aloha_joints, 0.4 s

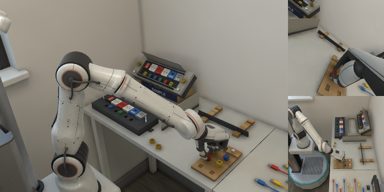R joints 44 7 122 48 37 -98, 518 -280 44, 7 0 -100, 100 -2 7, 3, tips 21 49 176, 23 84 178, 9 62 98, -14 57 87, -30 57 78. Torso joints 385. Base. Camera -303 -835 929, 57 64 -52, 71 -70 -8
[0.773, 0.124, 2.123, 0.836, 0.653, -1.710, 0.02, 0.021, 0.049, 0.176, 0.023, 0.084, 0.178, 0.009, 0.062, 0.098, -0.014, 0.057, 0.087, -0.030, 0.057, 0.078, 0.385, 0.000, 0.000, 0.000]

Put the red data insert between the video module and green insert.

[0.687, -0.035, 2.188, 0.701, 0.652, -1.492, 0.00, 0.023, 0.067, 0.171, 0.025, 0.068, 0.172, 0.009, 0.062, 0.091, -0.015, 0.058, 0.081, -0.030, 0.059, 0.074, 0.385, 0.000, 0.000, 0.000]
